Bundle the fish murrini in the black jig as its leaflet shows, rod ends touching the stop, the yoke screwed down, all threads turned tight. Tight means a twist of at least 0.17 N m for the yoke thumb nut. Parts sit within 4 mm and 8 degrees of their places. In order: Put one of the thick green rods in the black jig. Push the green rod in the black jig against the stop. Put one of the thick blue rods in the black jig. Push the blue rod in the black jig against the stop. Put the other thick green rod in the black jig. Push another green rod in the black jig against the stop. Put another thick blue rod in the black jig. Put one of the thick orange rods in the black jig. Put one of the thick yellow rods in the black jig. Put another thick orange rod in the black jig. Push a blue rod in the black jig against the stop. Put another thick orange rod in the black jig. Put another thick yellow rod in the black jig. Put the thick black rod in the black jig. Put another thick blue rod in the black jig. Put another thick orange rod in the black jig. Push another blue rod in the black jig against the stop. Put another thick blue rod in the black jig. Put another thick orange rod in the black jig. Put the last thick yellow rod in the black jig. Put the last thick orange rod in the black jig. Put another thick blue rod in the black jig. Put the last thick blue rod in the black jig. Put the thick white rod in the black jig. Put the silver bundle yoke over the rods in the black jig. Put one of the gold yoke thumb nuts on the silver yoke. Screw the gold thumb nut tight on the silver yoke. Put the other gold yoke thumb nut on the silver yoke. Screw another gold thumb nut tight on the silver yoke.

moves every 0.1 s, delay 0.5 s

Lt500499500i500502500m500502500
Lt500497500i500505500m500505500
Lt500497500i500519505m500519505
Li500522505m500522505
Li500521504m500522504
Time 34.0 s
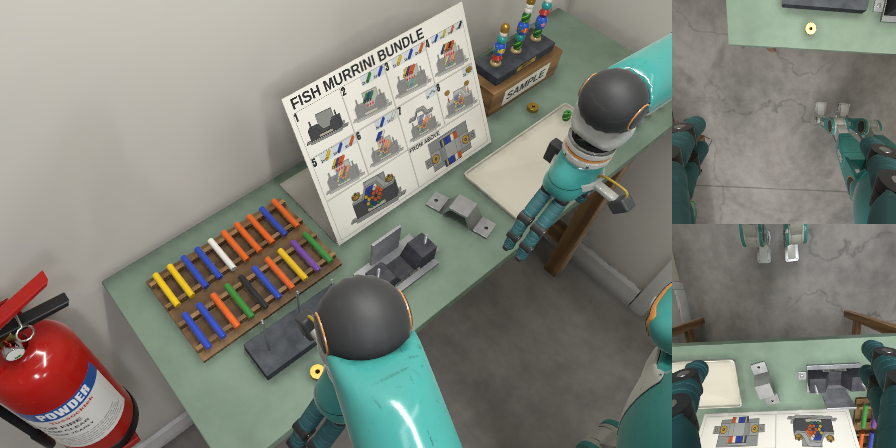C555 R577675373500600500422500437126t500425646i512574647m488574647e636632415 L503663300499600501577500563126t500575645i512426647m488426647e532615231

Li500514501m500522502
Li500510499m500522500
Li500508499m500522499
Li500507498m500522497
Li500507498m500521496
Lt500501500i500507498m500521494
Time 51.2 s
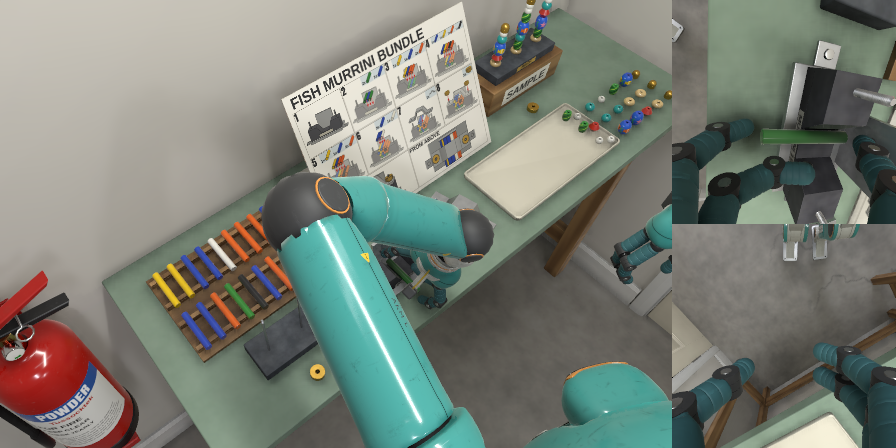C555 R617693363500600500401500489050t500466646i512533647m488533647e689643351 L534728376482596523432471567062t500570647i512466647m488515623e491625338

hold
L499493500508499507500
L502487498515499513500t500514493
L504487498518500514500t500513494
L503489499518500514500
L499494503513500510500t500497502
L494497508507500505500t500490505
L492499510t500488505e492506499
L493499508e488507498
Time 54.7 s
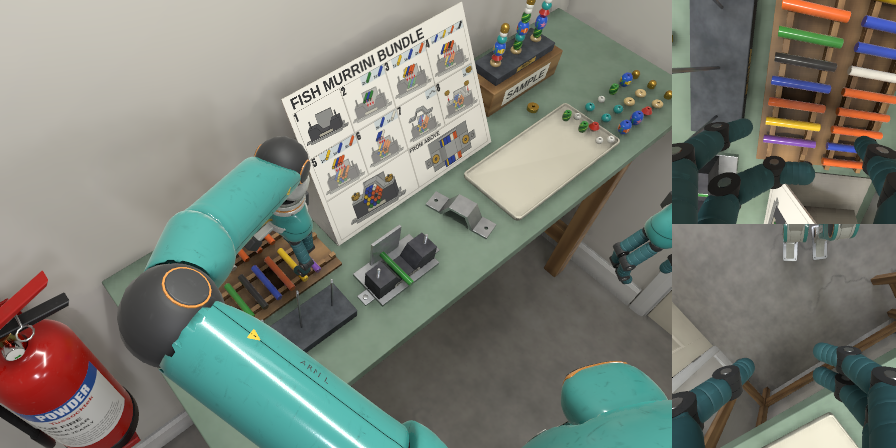C555 R616693363500600500401500489050t500466646i512533647m488533647e689643351 L476709377499600502429498570063t500570645i512466647m488515623e460624307

hold
hold
L500506499
L500511498
L500512499
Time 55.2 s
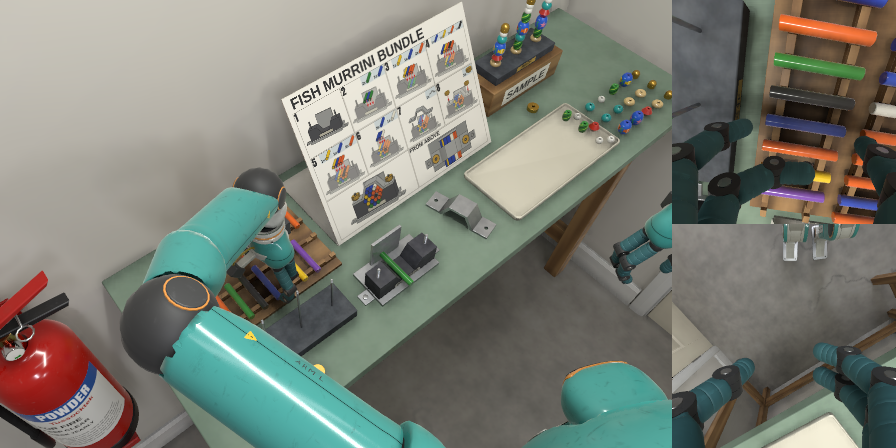C555 R616693363500600500401500489050t500466646i512533647m488533647e689643351 L473722375500600499429501570063t500570645i512466647m488515623e460629310

L500510500
L499507500
hold
hold
hold
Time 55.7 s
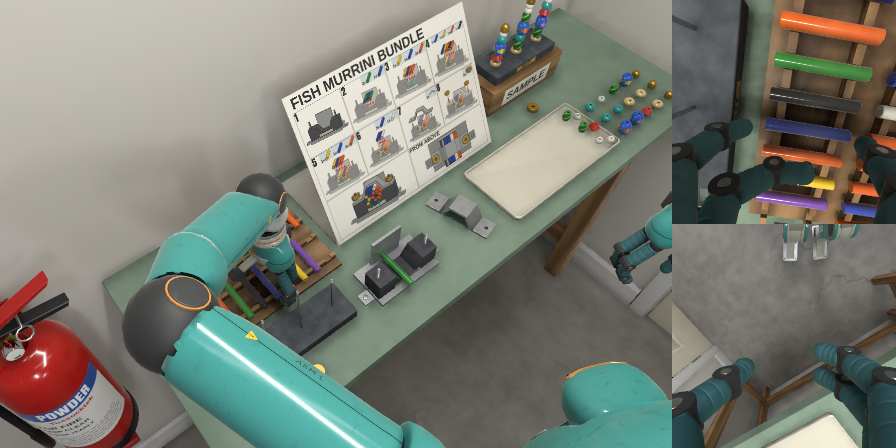C555 R616693363500600500401500489050t500466646i512533647m488533647e689643351 L473726374500600499429501570063t500570645i512466647m488515623e460631311

hold
hold
L500499501
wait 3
Lt500496500i500508500
hold
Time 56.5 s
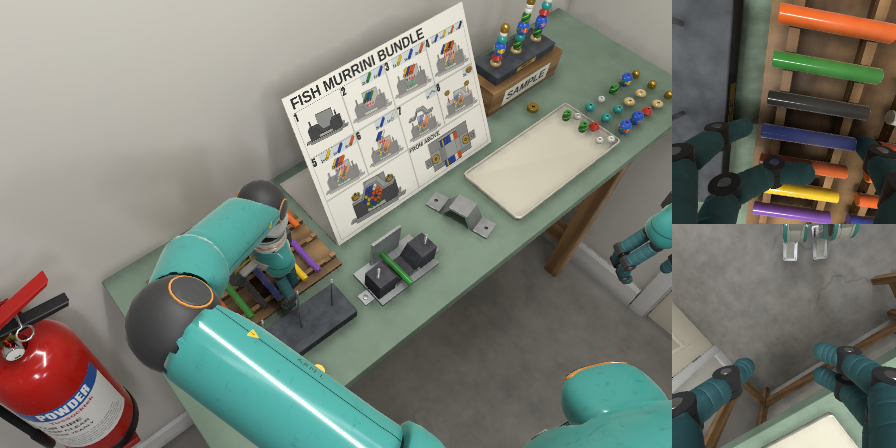C555 R616693363500600500401500489050t500466646i512533647m488533647e689643351 L473728374500600499429501570063t500570645i512466647m488515623e460631311

Lt500496500i500508500
Lt500496500i500505500
Lt500495500i500506500
Lt500493500i500509499
Lt500494501i500510498
Lt500497502i500511497
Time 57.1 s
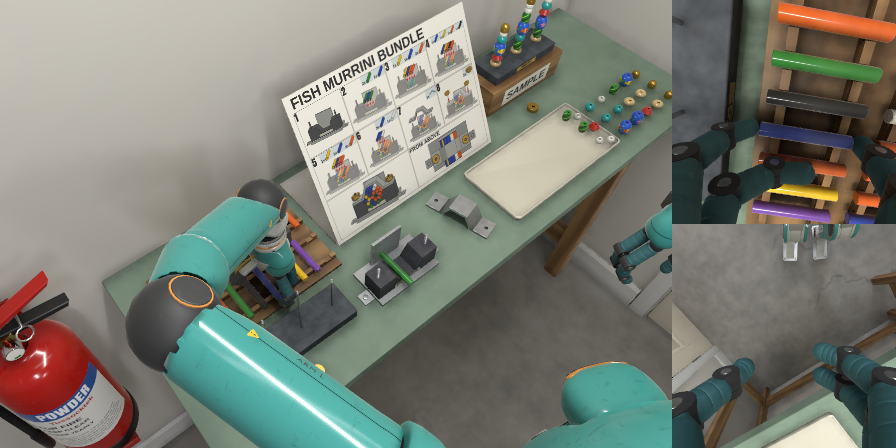C555 R616693363500600500401500489050t500466646i512533647m488533647e689643351 L473728375500600499429501570056t500567645i512472647m488515623e460631311

Lt500495503i500511497
Lt500493504i500511497
hold
L500501500
L500499500
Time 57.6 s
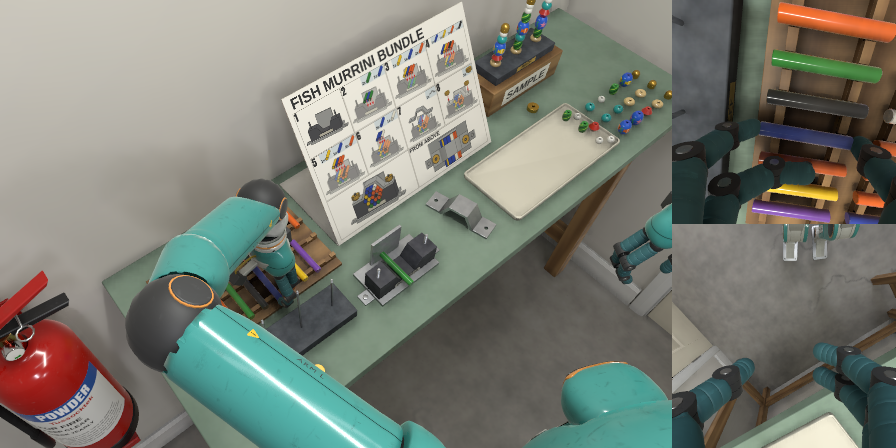C555 R616693363500600500401500489050t500466646i512533647m488533647e689643351 L473728375500600499429501570055t500566645i512474647m488515623e460631311

L500490500e501493498
L502480501
L510477507501500500500
L521481514502500501500
L531485521503501503500
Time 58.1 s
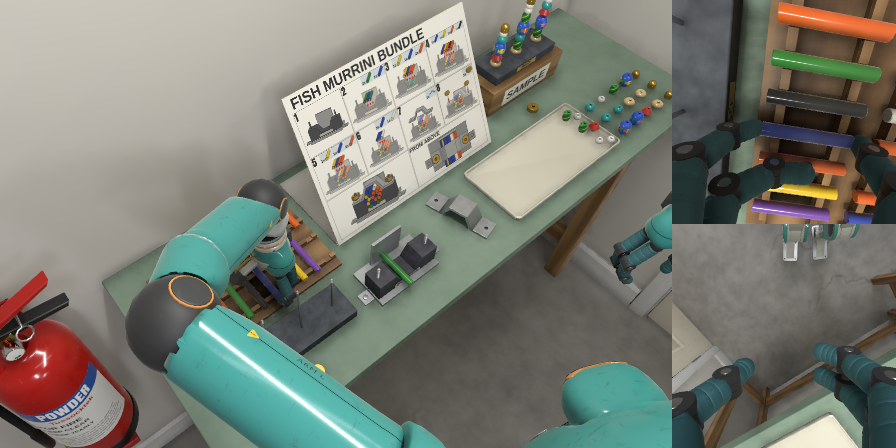C555 R616693363500600500401500489050t500466646i512533647m488533647e689643351 L473727375500600499429501570055t500567647i512475647m488515623e460631311

L539488524504501504500
L545488519505500504500
L549487510505500505500e520485517
L550487501505500505500e520482514
L549488495505500504500e519483512
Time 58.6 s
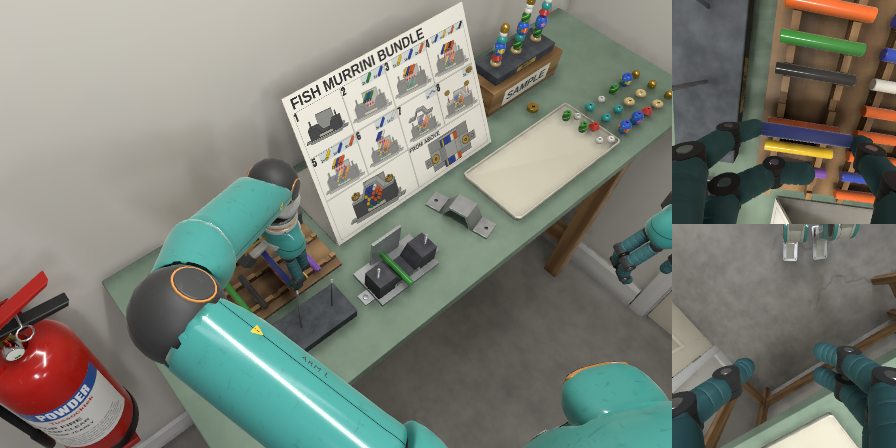C555 R616693363500600500401500489050t500466646i512533647m488533647e689643351 L481717380498600502429497571055t500567647i512474647m488515623e463626314

L548489492505500504500
L549488491506501504500
L549488491505501504500
L548489490505500504500
L539494492504500503500
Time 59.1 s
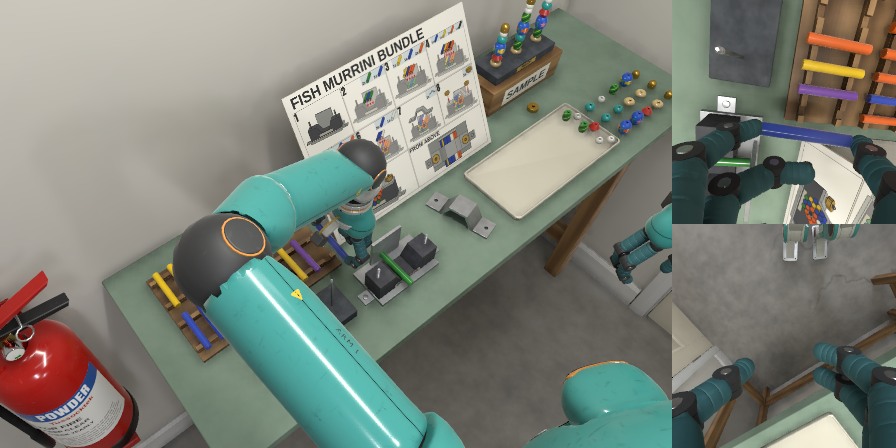C555 R616693363500600500401500489050t500466646i512533647m488533647e689643351 L508711385490599512430484570055t500567647i512474647m488515623e474619323

L529502494503500502500
L515519497e519506514
L505535499500500501500
L500542501
L499540501
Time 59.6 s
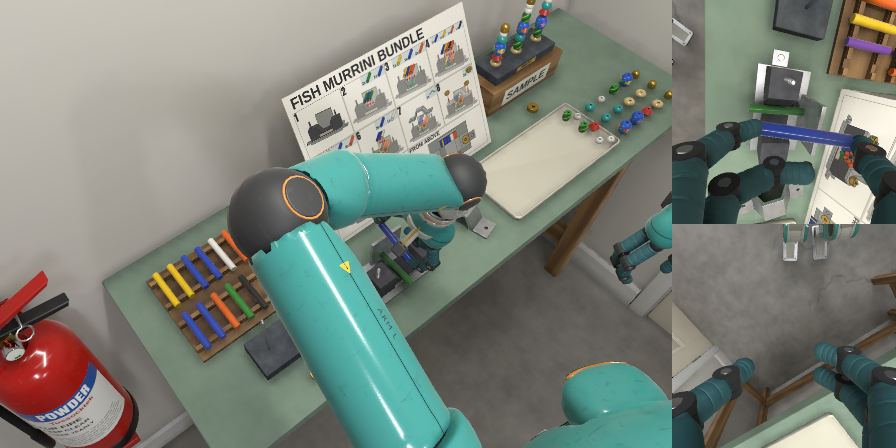C555 R617693363500600500401500489050t500466646i512533647m488533647e689643351 L533705379483596522433473569055t500567647i512474647m488515623e488612330

L498530501
L498520502501500500500
L499510502
hold
Lt500502498i500501500
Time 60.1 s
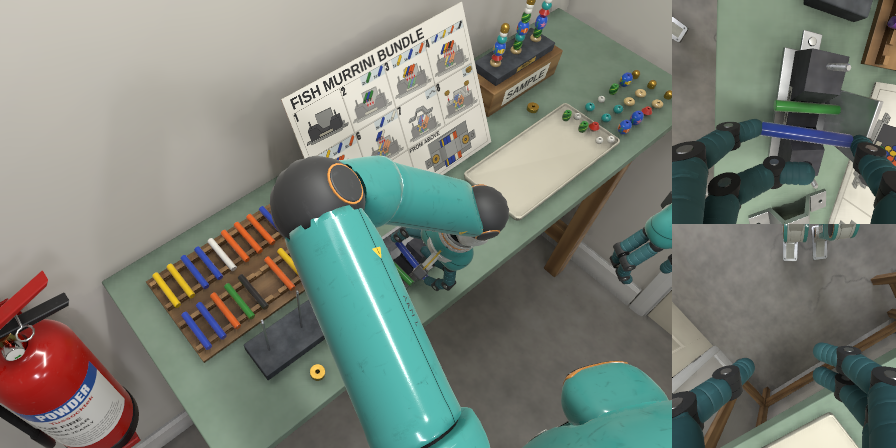C555 R616693363500600500401500489050t500466646i512533647m488533647e689643351 L537722379482596522433471568055t500567647i512474647m488515623e494620338

Lt500503497i500502500
Lt500507498i500493500
Lt500499502
Lt500493504i500493499
hold
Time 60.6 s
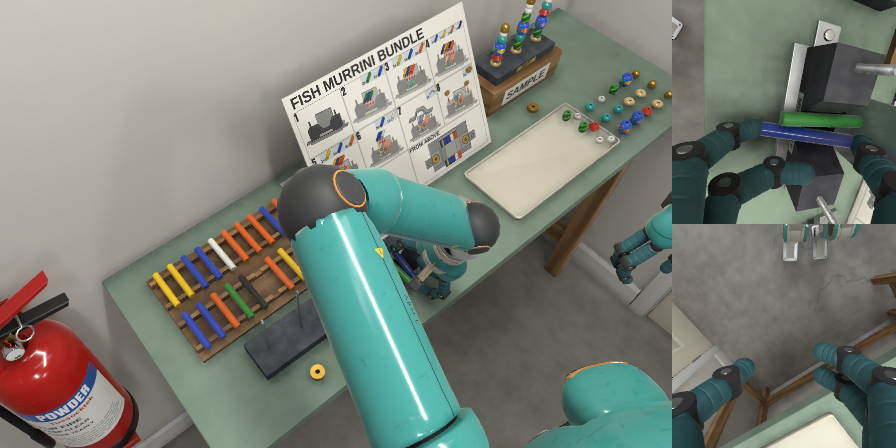C555 R616693363500600500401500489050t500466646i512533647m488533647e689643351 L537727379482596523433471568055t500567646i512475647m488515623e495624340

Lt500499501i500499500
Lt500506498
Lt500509497
Lt500509497
Lt500511496
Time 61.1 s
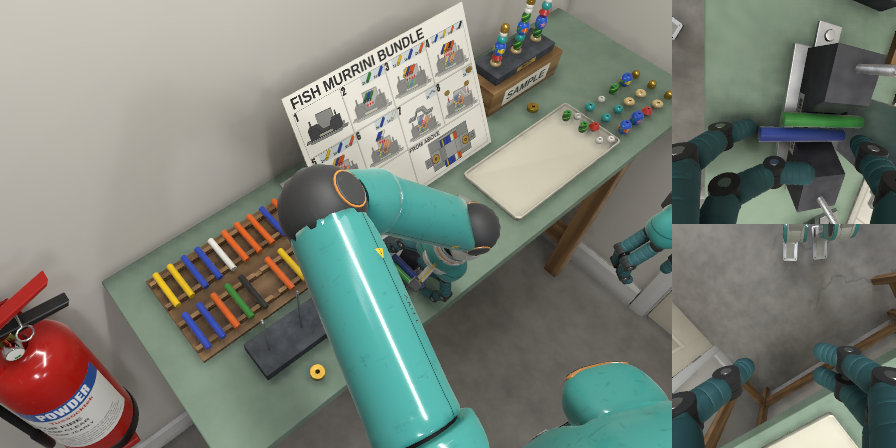C555 R616693363500600500401500489050t500466646i512533647m488533647e689643351 L537728379482596523433471568055t500564648i512467646m488515623e495624340

Lt500514494
Lt500515494
Lt500515493
hold
L498498502502500502500t500514493
L499493500508499507500
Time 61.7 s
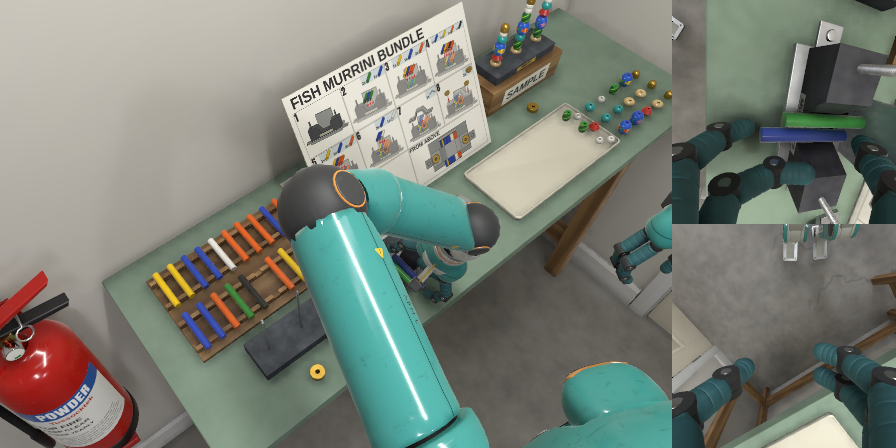C555 R616693363500600500401500489050t500466646i512533647m488533647e689643351 L537728379482596523433471568061t500569647i512467647m488515623e495624340

L501488499515498512500t500511495
L502488498519499514500t500507497
L501490499519500514500t500501500
L498494503512500510500t500491504e514506507
L495497508506500505500t500490504e499508503
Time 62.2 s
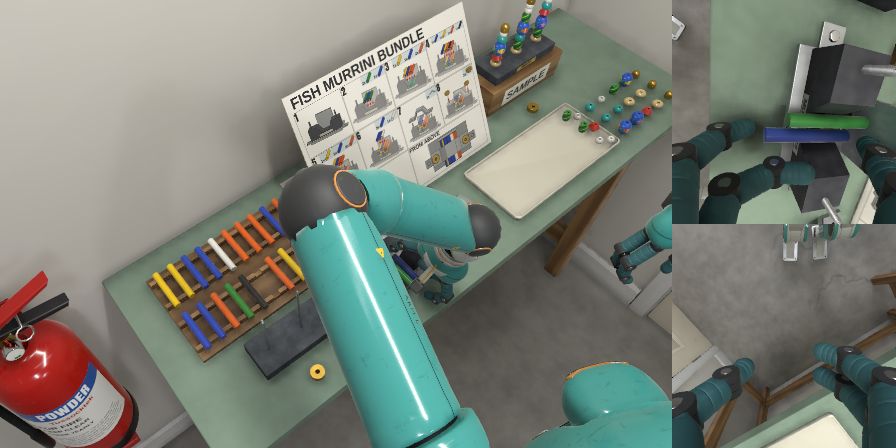C555 R616693363500600500401500489050t500466646i512533647m488533647e689643351 L537727378480595525433469568065t500573645i512467647m488515623e497623341

L492499509
L493500507t500496501
L499500502
L503500497
L503500497i500502500
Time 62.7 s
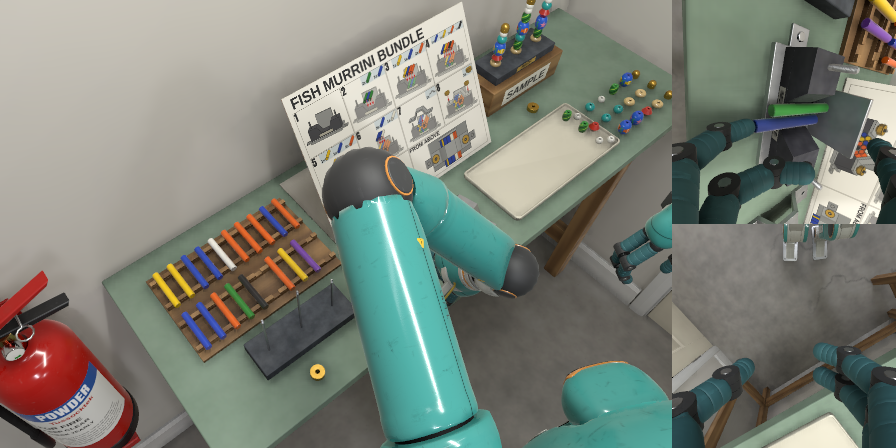C555 R617693363500600500401500489050t500466646i512533647m488533647e689643351 L537722379462579549442439554068t500576644i512467647m488515623e505623344

Li500501500
L501500499
hold
L500498500t500501500
L499488500
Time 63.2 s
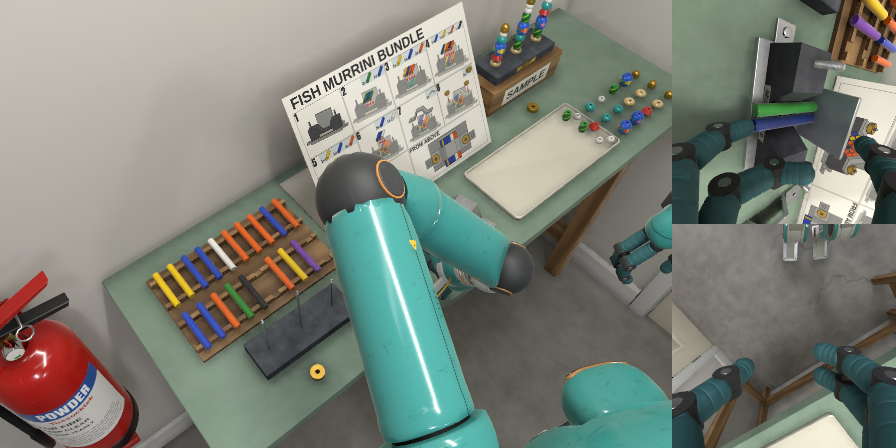C555 R616693363500600500401500489050t500466646i512533647m488533647e689643351 L536722381461578550443438553062t500570646i512467647m488515623e505623344

L496478501t500502500
L484476506497500497500
L470480512494500495500e465482477
L459488516492500494500e460489475
L453496518491500493500t500499500e460498475
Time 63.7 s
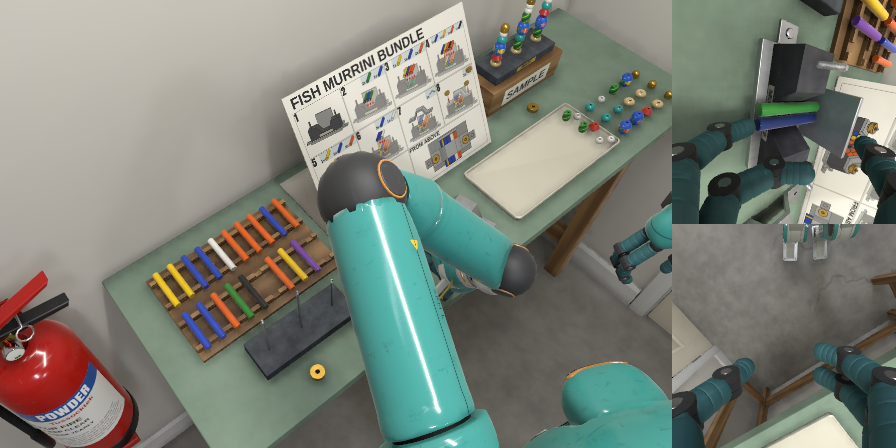C555 R616693363500600500401500489050t500466646i512533647m488533647e689643351 L536721380461578550443438553062t500571646i512468647m488515623e504622343

L451500519491500492500e464503477
L451499518492500492500t500498500e469504478
L450501511490500492500e472507479
L450499503490500492500e473508478
L451499492490500491500e473507475
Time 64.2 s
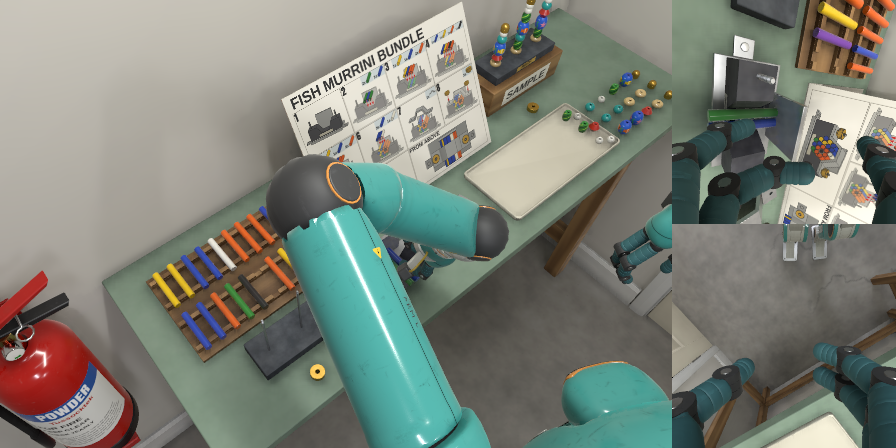C555 R616693363500600500401500489050t500466646i512533647m488533647e689643351 L521711386467585542439447559064t500572645i512468647m488515623e486616332

L454501481490501492500e474507473
L458499473491501492500t500501500e475505469
L461500466491500493500t500502500
L462501463490500493500
L465502465491501493500
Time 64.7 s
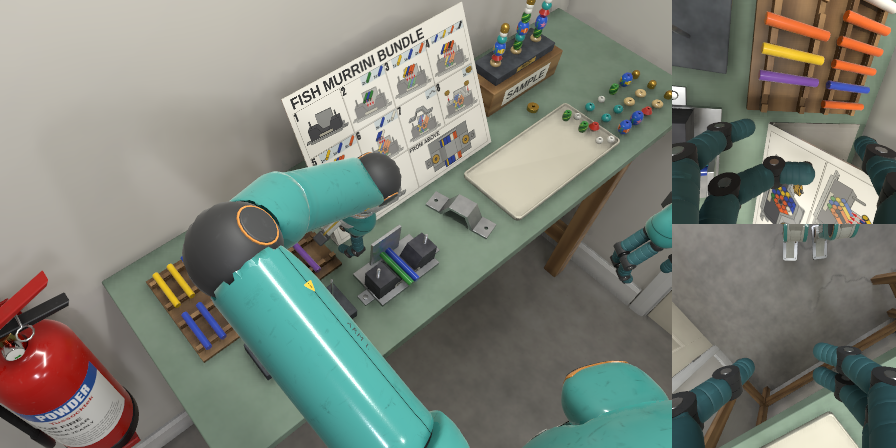C555 R616693363500600500401500489050t500466646i512533647m488533647e689643351 L494711392481595525432468566061t500570646i512468647m488515623e470619319

L468510469492500494500
L474518475493500495500
L485524485496500497500t500499500
L494525494
L499515499t500499500
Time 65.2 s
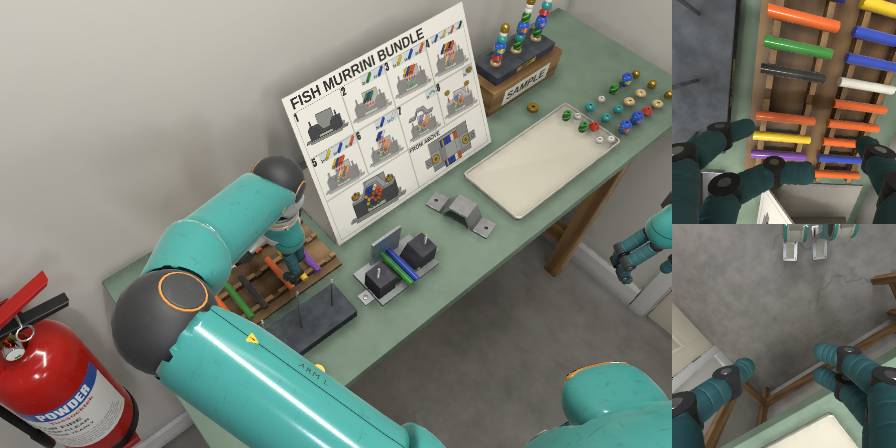C555 R616693363500600500401500489050t500466646i512533647m488533647e689643351 L471711375495600508429491570063t500572645i512468647m488515623e458622302

L500505500t500499500
hold
hold
L500506500
L500511500499500500500t500501500
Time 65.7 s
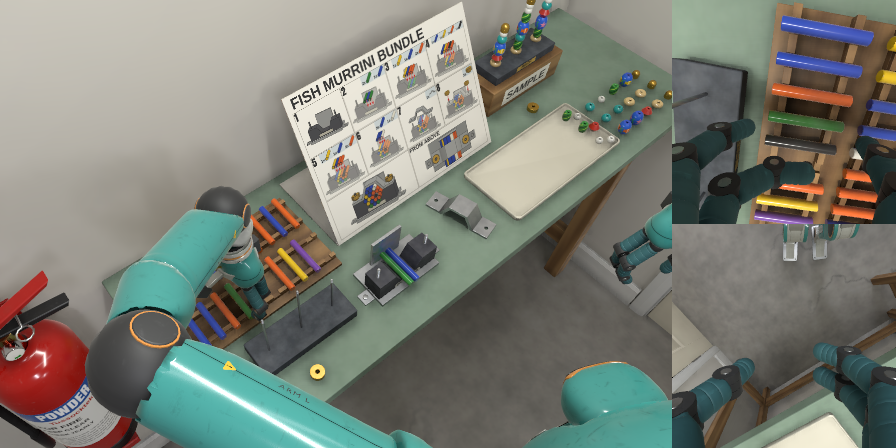C555 R616693363500600500401500489050t500466646i512533647m488533647e689643351 L462722365501600500429501570063t500571646i512468647m488515623e455627300

L499513500
L499511501t500501500
L500506500t500501500
hold
L500500500
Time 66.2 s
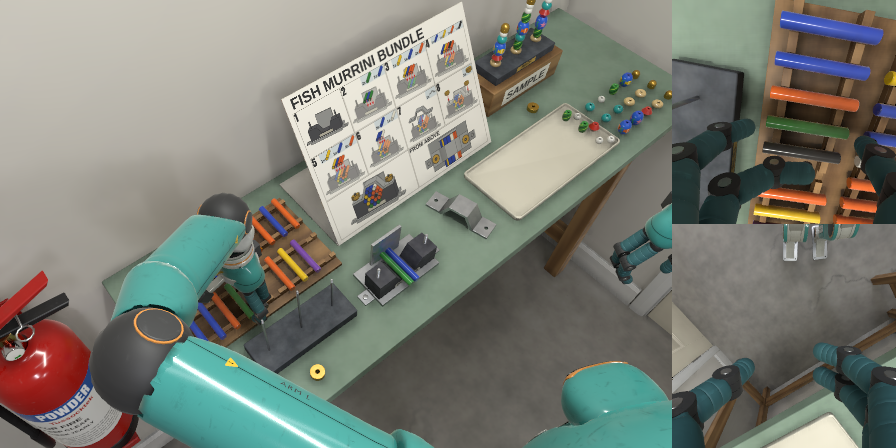C555 R616693363500600500401500489050t500466646i512533647m488533647e689643351 L462725365501600499429501570062t500570646i512468647m488515623e456628301

hold
Lt500496500i500508500
hold
Lt500496500
Lt500496500
Lt500495500i500503500
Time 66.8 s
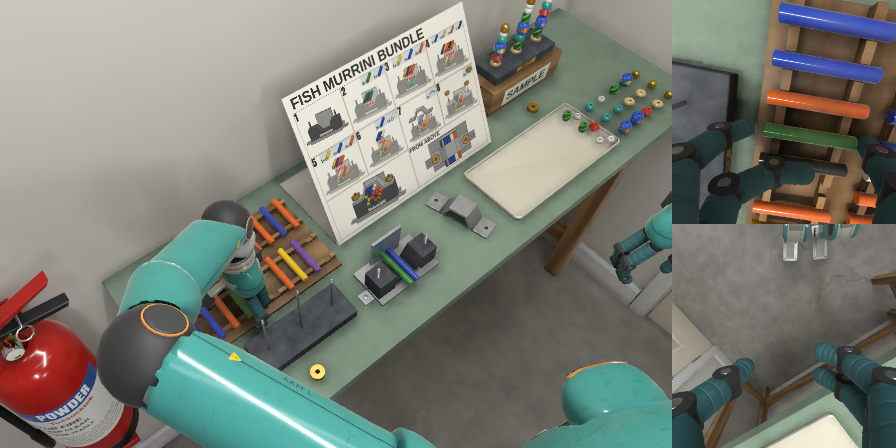C555 R616693363500600500401500489050t500466646i512533647m488533647e689643351 L462728365501600499429501570064t500572646i512468647m488515623e456629302

Lt500493499i500505499
Lt500493500i500507499
Lt500496501i500509498
Lt500497502i500510497
Lt500493504i500511497
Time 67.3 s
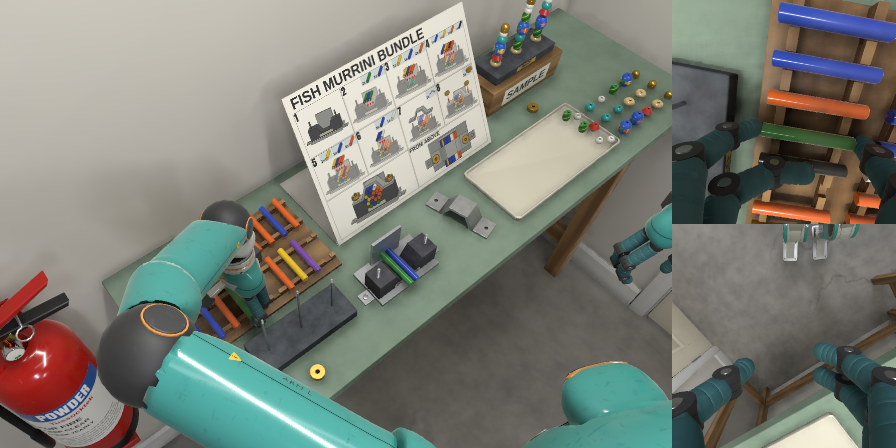C555 R616693363500600500401500489050t500466646i512533647m488533647e689643351 L462728365501600499429501570056t500567645i512473647m488515623e456629302

hold
hold
hold
L500488500e501493498
L502477501t500497499i500501500
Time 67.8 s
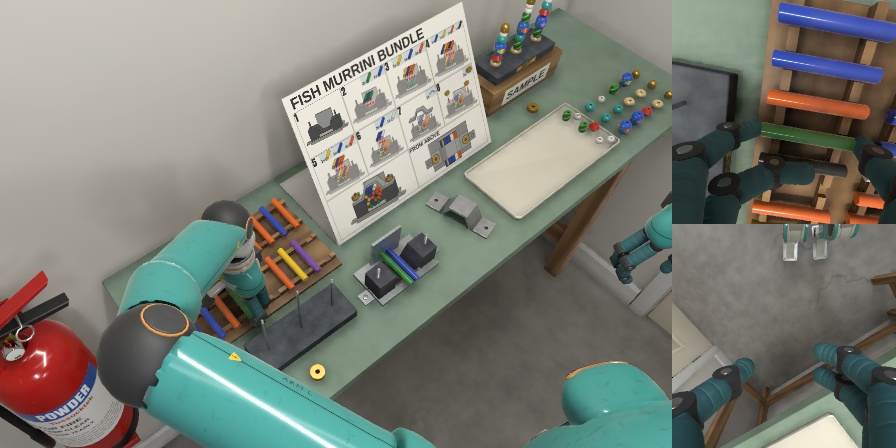C555 R616693363500600500401500489050t500466646i512533647m488533647e689643351 L462728365501600499429501570055t500567645i512475647m488515623e456629302

L506474504501500500500t500499498i500502500
L512476510502500500500t500502497i500504499
L521483521504501500500t500504498i500507498
L531489530505501500500t500504500i500508498
L536492534506500500500t500497503i500507498
L537492535507500500500
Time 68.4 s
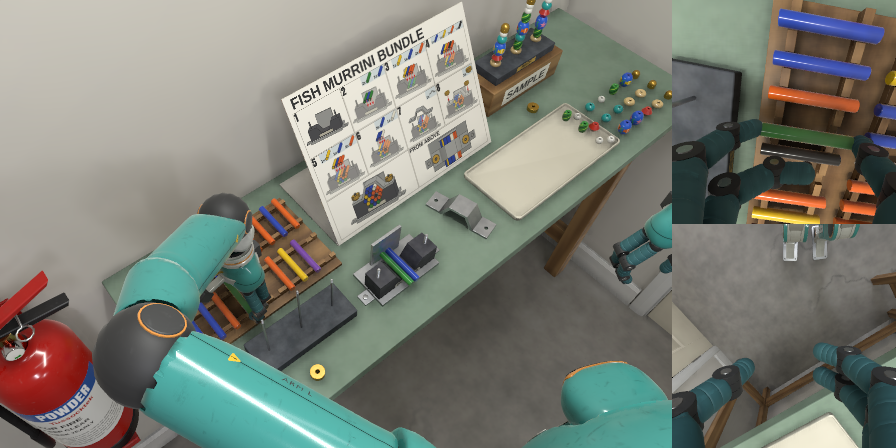C555 R616693363500600500401500489050t500466646i512533647m488533647e689643351 L462721366501600499429501570055t500567645i512473647m488515623e456626300

L537492533507501500500e517494524
L539491530507501500500t500490501i500497501e518493523
L543491523507501500500t500490501i500495501e517492519
L547492515507501500500t500491501i500495501
L549491504508500500500t500494501i500500501
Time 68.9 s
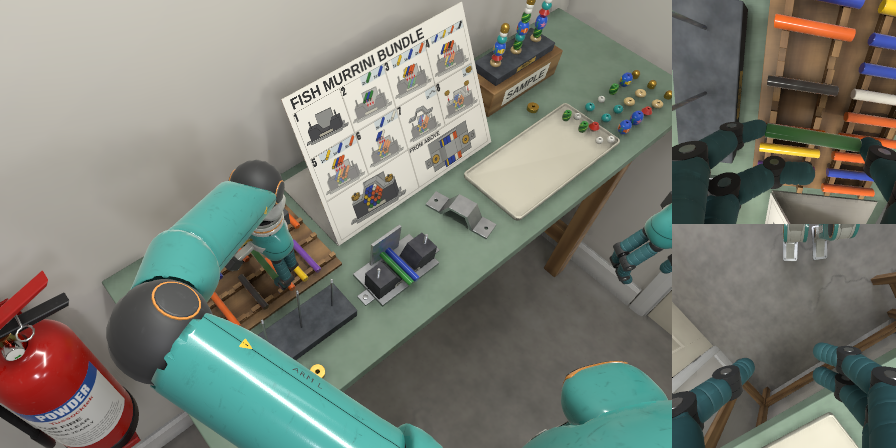C555 R616693363500600500401500489050t500466646i512533647m488533647e689643351 L477714380501600509429494571058t500572644i512478646m488515623e461624310

L549492493508500500500t500495501i500506499
L548492486507501500500t500495500i500510498
L547492482507501500500
L546493481507500500500
L545494482506500500500t500502501e518486509
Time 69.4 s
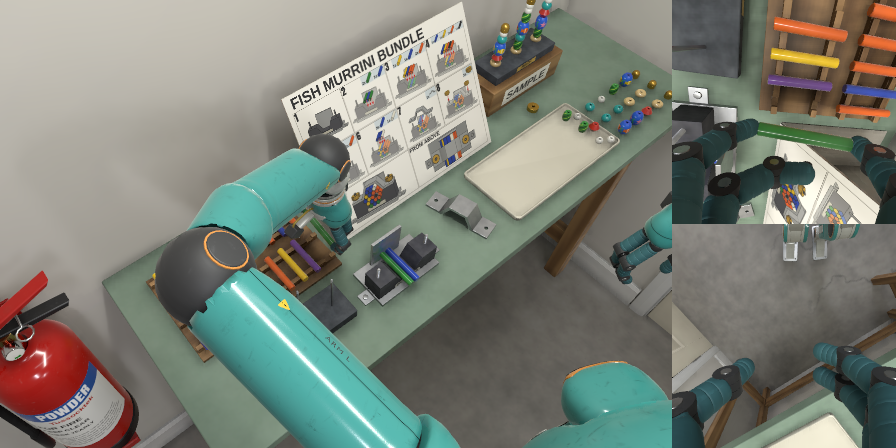C555 R616693363500600500401500489050t500466646i512533647m488533647e689643351 L501709393501598522431485570054t500563645i512470648m488515623e470619319

L539498485505501499500t500499502
L529505488504500499500
L515520494502500500500t500498502
L505535498t500499502
L500542501t500500501e506524518
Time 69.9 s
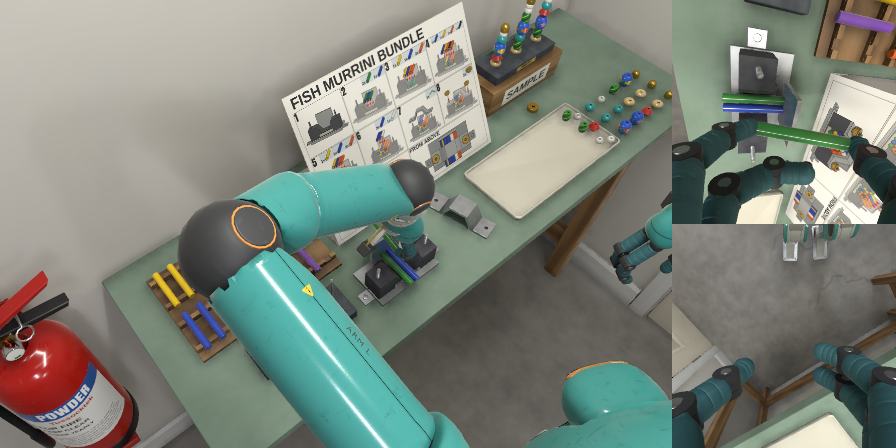C555 R616693363500600500401500489050t500466646i512533647m488533647e689643351 L528704384502594535431475569053t500563645i512470648m488515623e478611322

L499540501e506524516
L498530501e503520511
L498520502
L498511501
Lt500499499
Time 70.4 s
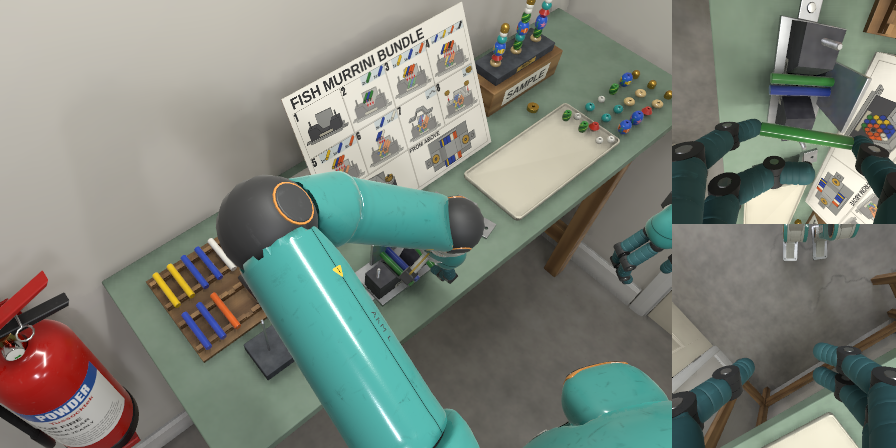C555 R616693363500600500401500489050t500466646i512533647m488533647e689643351 L539715380502592539432473568056t500568646i512474647m488515623e483618331

L499501501t500500497
Lt500502497
Lt500505499i500492500
Lt500495503
Lt500493504i500492500
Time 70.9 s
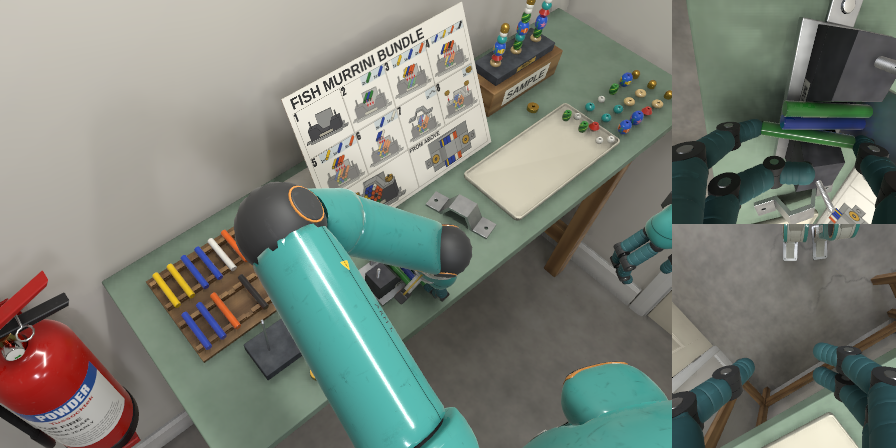C555 R616693363500600500401500489050t500466646i512533647m488533647e689643351 L538727380503592539432473568056t500568646i512475647m488515623e484624334

Lt500493504i500495500
Lt500499501i500499500
L500500500500500501500t500506499
Lt500508498i500501500
Lt500508498
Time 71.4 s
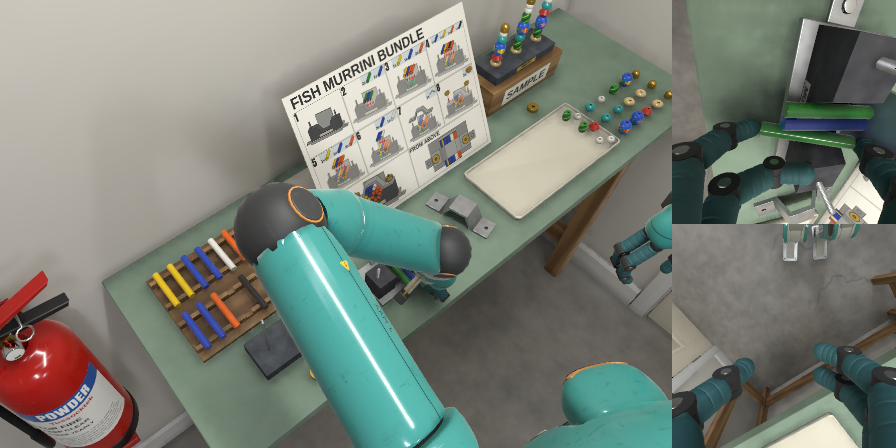C555 R616693363500600500401500489050t500466646i512533647m488533647e689643351 L538727380503592539432473568058t500567646i512469647m488515623e484624334

Lt500510497
Lt500513495
Lt500515494
Lt500515494
Lt500515494
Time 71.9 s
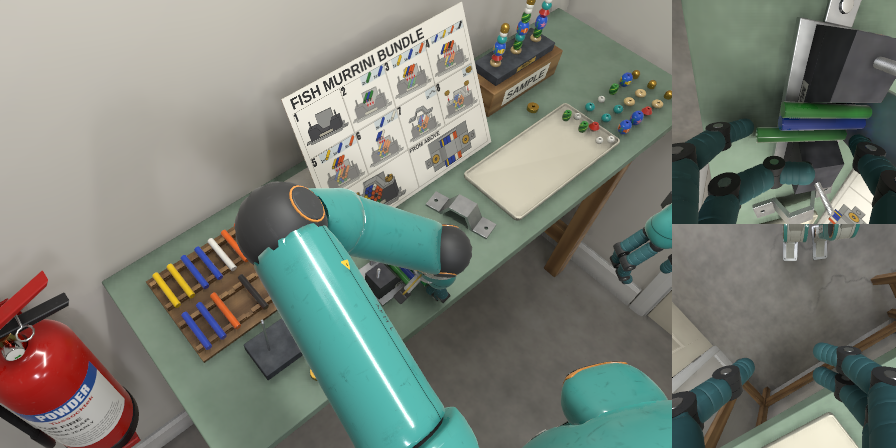C555 R616693363500600500401500489050t500466646i512533647m488533647e689643351 L538727380502592539432473568059t500567647i512467647m488515623e484624334

L498498502501499502500t500515493
L500493501505497510500
L502488499508495519500t500514493
L504487500509493523500t500514493e547493521
L504489501509492523500t500510495e553496520
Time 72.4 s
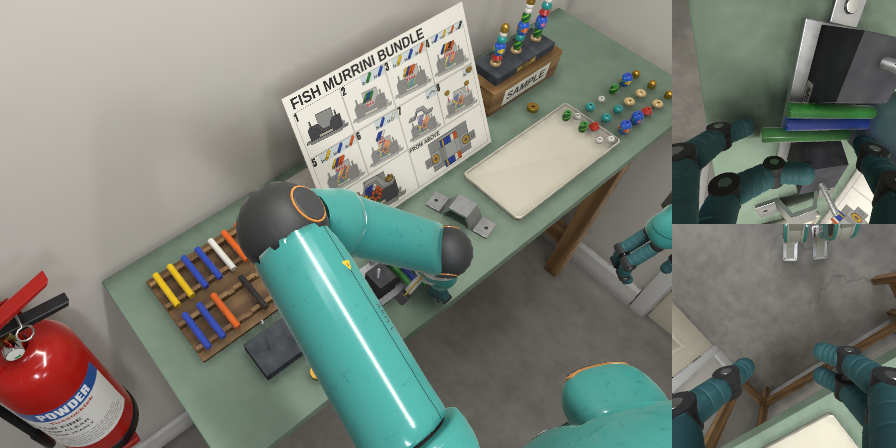C555 R617693363500600500401500489050t500466646i512533647m488533647e689643351 L539728380503592539432473568062t500570647i512467647m488515623e485624335

L500494504506494517500t500498501e540500514
L495497507503496511500t500489505
L493499508t500487506
L494498508501499502500t500489504
L498500502
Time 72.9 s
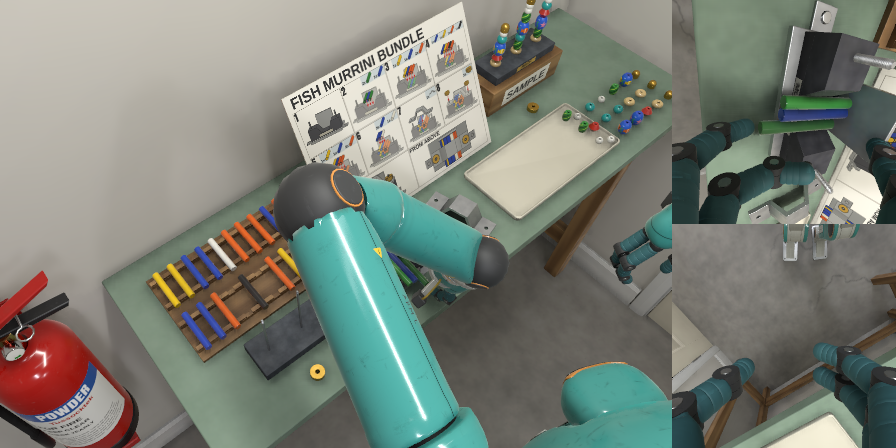C555 R616693363500600500401500489050t500466646i512533647m488533647e689643351 L539723379475584547437448559076t500584640i512467647m488515623e503622343

L503500497
L503500497i500502499
Li500501500
hold
hold
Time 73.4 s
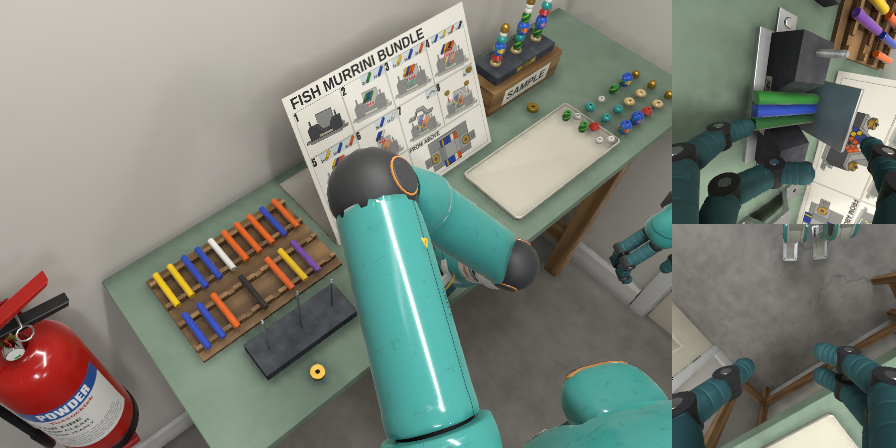C555 R616693363500600500401500489050t500466646i512533647m488533647e689643351 L537722383461577550443437553064t500572645i512466647m488515623e508622344

L499490500500501499500t500501500
L495479502499501498500
L482474507496500495500t500501500
L470476511494500492500t500501500e460479474
L461479515492501490500e453484469
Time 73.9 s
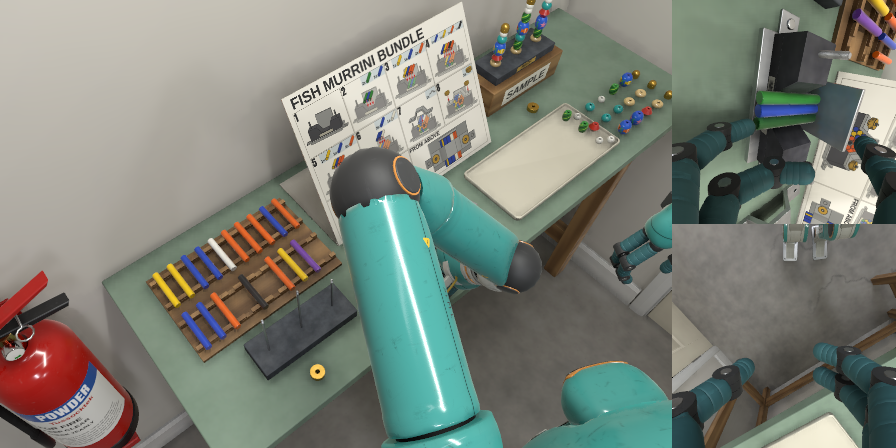C555 R616693363500600500401500489050t500466646i512533647m488533647e689643351 L538722382461577550443437552061t500570646i512468647m488515623e508622345

L458484517491501489500e455492469
L456490517491501489500e460500472
L455489519492502489500e465504474
L455495518491502489500e472510481
L455497518491502488500
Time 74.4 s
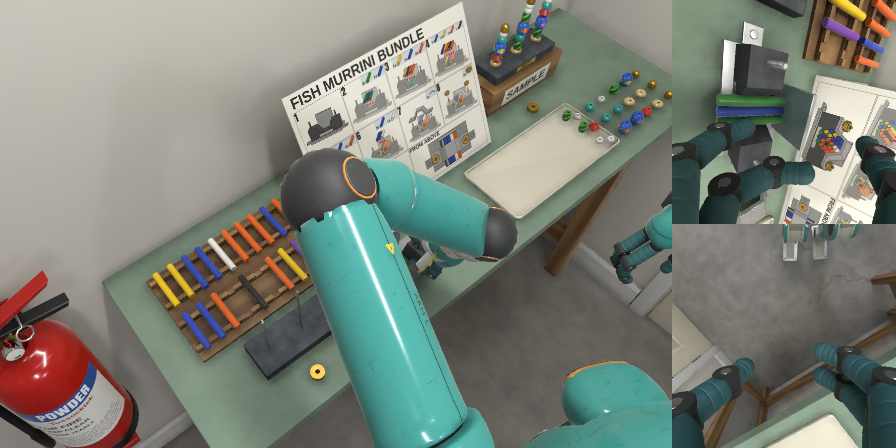C555 R616693363500600500401500489050t500466646i512533647m488533647e689643351 L526709387470585544437448558063t500572646i512468647m488515623e491613333

L455501519491502488500t500499500
L455505519491502489500
L456508518492502490500
L457510518492502490500
L463518516493502491500
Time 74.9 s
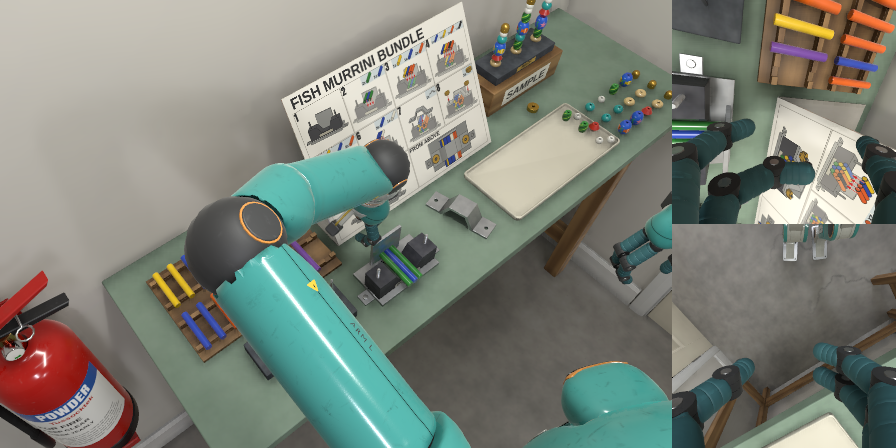C555 R616693363500600500401500489050t500466646i512533647m488533647e689643351 L501705397490595528430473566063t500572646i512468647m488515623e473617321

L472526513495501493500
L483528508t500501500
L493524504500500500500
L498513501
hold
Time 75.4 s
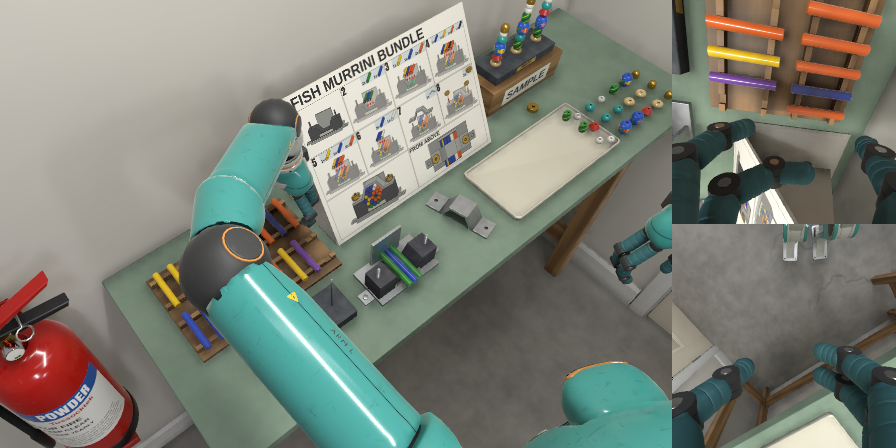C555 R616693363500600500401500489050t500466646i512533647m488533647e689643351 L478712406510599511429499571062t500571646i512468647m488515623e472633327

L499500500500500500500
hold
hold
L498507500t500499500
L496513500
